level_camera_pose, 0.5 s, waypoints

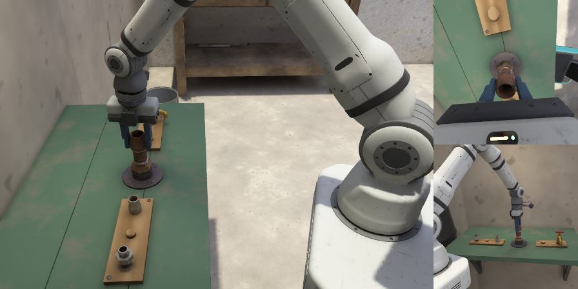R -191 539 758, 0 100 0, 100 0 -7, 42. Base. Camera 647, 0 58 81, 100 -1 0
R452635440500600500600500493042 B500500500

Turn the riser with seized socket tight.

R452635440500600500527500404029
